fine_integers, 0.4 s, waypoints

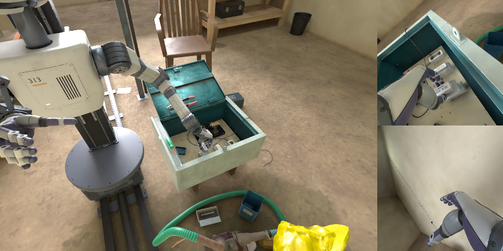R 498 53 923, 46 89 1, 80 -43 41, 96, tips 15 -12 123, 21 106 124, 4 106 125, -13 107 122, -28 104 102. L 240 545 312, 9 -16 -98, 2 -99 16, 20, tips 15 -29 123, 23 -62 125, 6 -66 125, -10 -42 57, -22 -42 52. Base. Camera 848 204 1200, -65 26 -71, 40 92 -2
49808,5334,92342,-14044,-13241,-18498,9600,1496,-1204,12306,2111,10564,12424,395,10632,12533,-1254,10667,12163,-2812,10436,10223,24039,54537,31234,29758,399,1328,1957,1475,-2942,12346,2348,-6199,12469,622,-6598,12543,-973,-4215,5654,-2174,-4150,5155,0,0,0

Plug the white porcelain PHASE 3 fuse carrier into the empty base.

49807,5326,92305,-14050,-13240,-18490,9600,1492,-1200,12307,2112,10562,12425,393,10631,12533,-1256,10666,12164,-2814,10435,10224,24745,69909,31390,30696,394,1360,475,1549,-4159,12031,2216,-5724,12266,593,-5628,12120,-991,-4170,5667,-2141,-4152,5147,-6,1,1
